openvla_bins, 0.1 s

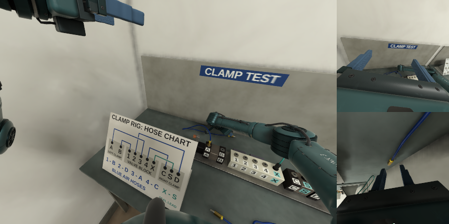R 384 129 723, 69 43 59, -32 -54 78, 38. L -103 -204 244, 66 -28 70, 74 42 -53, 110. Base. Camera 579, 0 -81 -58

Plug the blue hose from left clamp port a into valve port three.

133 133 133 128 128 128 88 128 128 128 128 128 128 255 128 128 128
